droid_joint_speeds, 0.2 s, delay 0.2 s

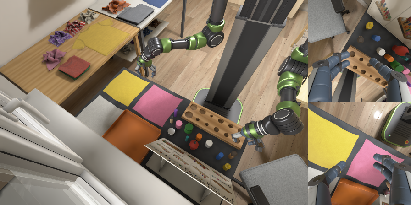R joints 45 -9 111 -14 -64 -158, 339 -510 163, 0 0 -100, -42 91 0, 65, tips 0 -42 145, 12 41 147, -12 41 147. L joints -3 7 98 35 -86 119, 530 130 193, 0 0 -100, 37 -93 0, 46, tips 0 32 145, 12 -31 147, -12 -31 147. Torso joints 730. Base. Camera 933 -79 1000, -43 -29 -85, -46 88 -7

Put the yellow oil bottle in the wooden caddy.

[0.00, 0.00, 0.00, 0.00, 0.00, 0.00, 0.48, 0.000, 0.000, 0.000, 0.000, 0.000, 0.000, 0.000, 0.000, 0.000, 0.01, 0.19, -0.38, 0.01, 0.14, -0.11, 0.63, 0.000, 0.000, 0.000, 0.000, 0.000, 0.000, 0.000, 0.000, 0.000, 0.000, 0.000, 0.000, 0.00]
